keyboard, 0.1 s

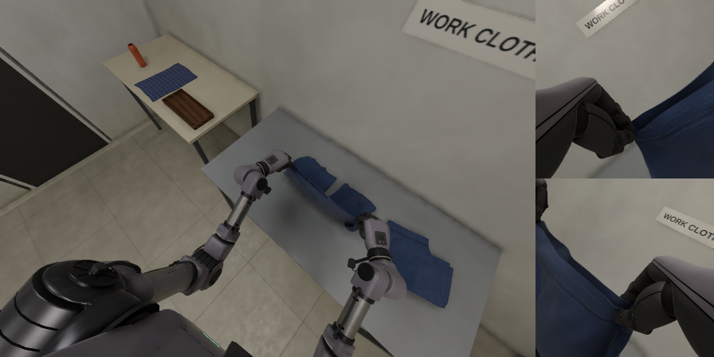R 345 670 166, 9 81 58, 12 -59 80, 0, tips 14 39 125, 21 51 126, 5 50 126, -11 47 122, -28 48 110. L 91 669 405, 47 81 35, -65 59 -49, 0, tips 14 -42 123, 21 -51 126, 5 -43 123, -11 -47 122, -28 -48 109. Base. Head 31 63. Camera 935, 0 89 45, 100 0 0

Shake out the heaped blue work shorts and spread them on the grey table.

R> d4 w6 L> d4 w5 B -7 1 0.0
